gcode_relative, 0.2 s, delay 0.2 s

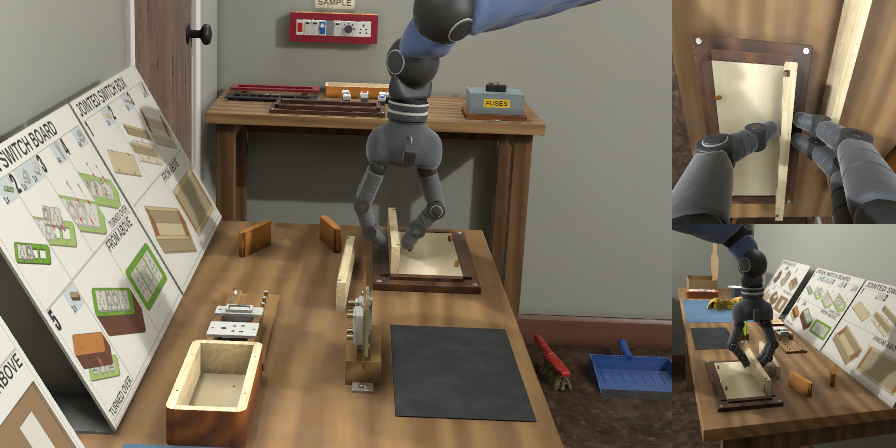R 568 -469 52, 5 1 -100, 99 13 5, 18, tips 0 -20 176, 15 21 177, -15 21 177. Base. Camera 429 1156 503, 14 -96 -26, -99 -15 3

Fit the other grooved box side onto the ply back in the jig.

G91 G1 X0.1 Y0.2 Z0.7 A0.0 B0.0 C0.0 S40.1
